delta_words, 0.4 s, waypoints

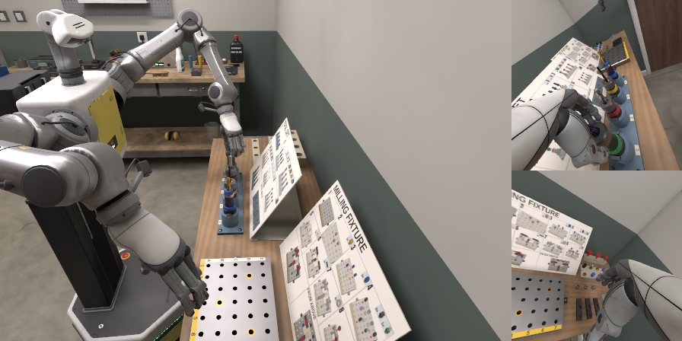R -143 441 322, 0 100 0, 86 0 -51, 104, tips 9 -10 133, 25 112 135, 7 113 135, -11 113 131. L -100 580 1031, -1 100 0, -51 -1 86, 49, tips 13 -18 134, 25 -83 135, 6 -83 136, -12 -84 131. Base. Camera 735, 0 55 84, 100 0 0

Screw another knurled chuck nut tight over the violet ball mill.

R away 1 L down 1 cw 8 close 28t502492500i500510500m500512500r500511500 B500500500
